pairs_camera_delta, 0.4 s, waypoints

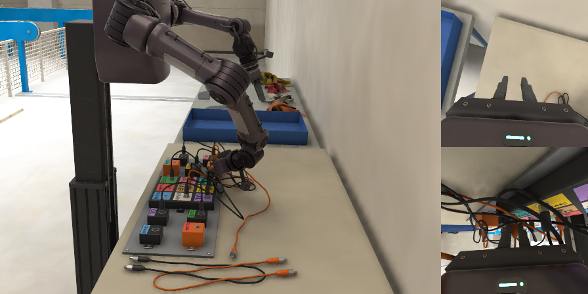R -28 85 1719, -57 29 77, -75 20 -64, 14. L 161 -196 1994, 35 88 33, 12 30 -95, 28. Base. Camera 670, 2 -95 -31

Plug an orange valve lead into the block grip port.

R: position x=+1 y=+6 z=+1 rotation rx=+1.5 ry=-0.3 rz=+0.9 grip=-13 | L: position x=+0 y=+0 z=+0 rotation rx=+0.0 ry=-0.5 rz=-0.2 | base forward=+0 left=+0 turn_left=+0.0
